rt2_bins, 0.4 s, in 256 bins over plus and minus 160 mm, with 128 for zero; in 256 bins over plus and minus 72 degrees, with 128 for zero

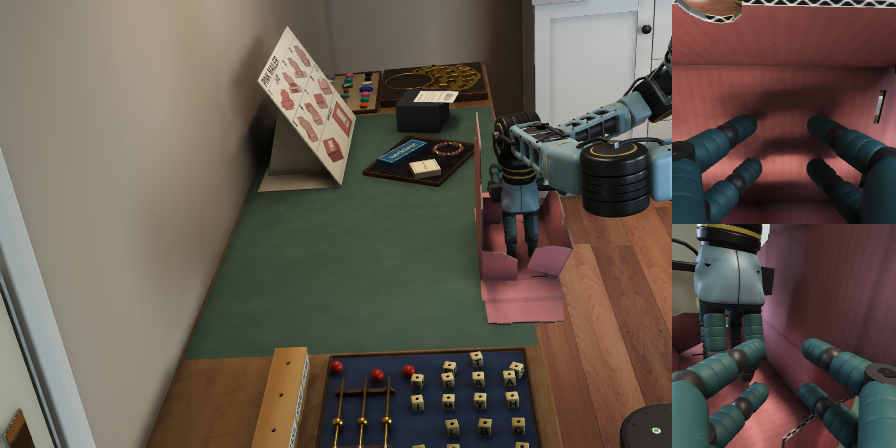R 456 -98 879, 49 87 -1, 86 -49 15, 24, tips 18 -20 131, 19 20 131, -19 19 131, -19 -20 131. L 443 14 826, 0 1 -100, 2 100 1, 34, tips 19 24 131, 19 -27 131, -19 -25 131, -19 26 131. Base. Camera 585 1425 1640, 12 -88 -46, -99 -7 -11

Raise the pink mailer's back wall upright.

0 127 128 129 128 128 128 201 128 128 128 128 128 128 128 130 129 128 128 128 130 154 175 128 128 128 194 128 125 128 128 129 128 128 129 128 128 128 128 128 128 128
